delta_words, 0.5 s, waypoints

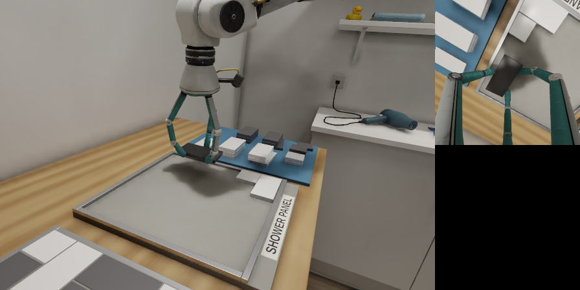R -24 238 569, 4 99 9, -40 10 -91, 63, tips 0 -39 199, 33 19 200, -31 19 200. Base. Camera 303, 3 36 93, 100 -8 0

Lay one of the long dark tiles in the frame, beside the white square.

R right 48 down 17 away 1 tipaway 6 tipright 2 close 15t500507499i498495499m501495500 B500500500
